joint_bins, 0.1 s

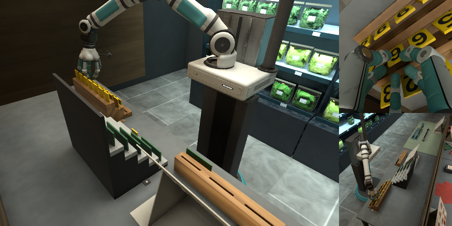R joints 54 48 74 8 53 -58, 483 -524 137, 14 0 -99, 99 0 14, 31, tips 0 -24 147, 23 -8 147, 14 19 147, -14 19 147, -23 -7 147. Torso joints 748. Base. Camera 925 573 627, -58 -61 -55, -74 68 3

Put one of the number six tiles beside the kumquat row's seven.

128 128 128 128 128 128 50 128 128 128 128 128 128 128 128 128 128 128 128 128 128 128 128 128 128 128
